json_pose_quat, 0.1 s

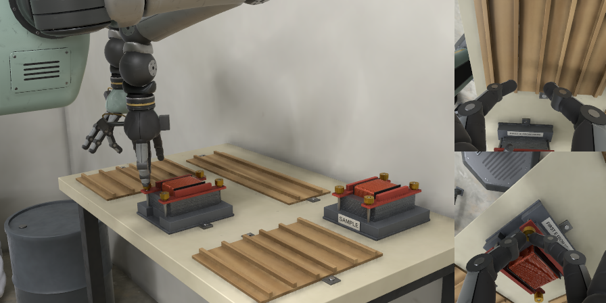R 290 25 89, 0 1 -100, 54 84 1, 2, tips 0 -14 146, 23 103 129, 0 6 145, -23 103 129. L 353 254 101, 0 0 -100, 100 1 0, 33, tips 0 26 145, 23 -102 129, 0 -25 147, -23 -102 129. Base. Camera -221 -1081 470, 53 81 -27, 83 -55 -3
{"right": {"position": [0.290, 0.025, 0.089], "rotation": [0.001, 0.281, 0.960, 0.004], "gripper": 0.002, "thumb": [0.000, -0.014, 0.146], "index": [0.023, 0.103, 0.129], "middle": [0.000, 0.006, 0.145], "ring": [-0.023, 0.103, 0.129]}, "left": {"position": [0.353, 0.254, 0.101], "rotation": [0.002, 0.704, 0.710, -0.001], "gripper": 0.033, "thumb": [0.000, 0.026, 0.145], "index": [0.023, -0.102, 0.129], "middle": [0.000, -0.025, 0.147], "ring": [-0.023, -0.102, 0.129]}, "base": [0.000, 0.000, 0.000]}

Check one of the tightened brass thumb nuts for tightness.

{"right": {"position": [0.291, 0.024, 0.085], "rotation": [0.001, 0.423, 0.906, 0.003], "gripper": 0.010, "middle": [0.000, 0.013, 0.149], "ring": [-0.023, 0.102, 0.129]}, "left": {"position": [0.353, 0.254, 0.100], "gripper": 0.034, "middle": [0.000, -0.024, 0.147], "ring": [-0.023, -0.102, 0.128]}}
